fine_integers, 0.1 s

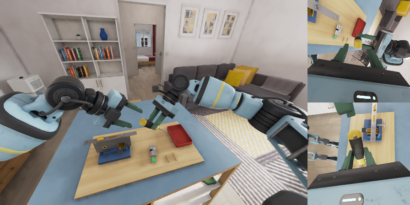R 522 -122 199, -14 65 -75, 98 21 0, 32. L 508 -47 263, 16 -72 -67, 14 -66 74, 60. Base. Camera 195 -27 508, 82 -26 -51, -30 -95 0
52205,-12241,19945,-15815,-19535,-5964,3190,50807,-4697,26296,22987,2449,1092,5990,0,0,0

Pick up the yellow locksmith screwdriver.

52206,-12245,19965,-15809,-19548,-5957,0,50804,-4701,26296,22987,2448,1092,5990,-6,1,4
